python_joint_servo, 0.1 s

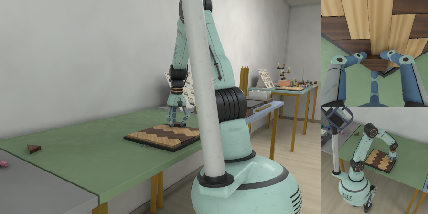R joints 38 12 119 11 39 -59, 308 -249 836, 2 -2 -100, 97 24 1, 46, tips 0 -29 145, 24 10 145, -33 19 147. Torso joints 147. Base. Camera -373 793 1130, 59 -79 -17, -80 -60 2
arm.servo_j([0.660, 0.207, 2.083, 0.188, 0.677, -1.038])
arm.gripper.move(0.046)
arm.move_thumb(0.000, -0.029, 0.145)
arm.move_index(0.024, 0.010, 0.145)
arm.move_middle(-0.033, 0.019, 0.147)
torso.move(0.147)
base.move(0.000, 0.000, 0.000)

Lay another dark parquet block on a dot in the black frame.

arm.servo_j([0.665, 0.241, 2.031, 0.181, 0.752, -1.036])
arm.gripper.move(0.031)
arm.move_thumb(0.000, -0.025, 0.144)
arm.move_index(0.016, 0.011, 0.143)
arm.move_middle(-0.020, 0.010, 0.144)
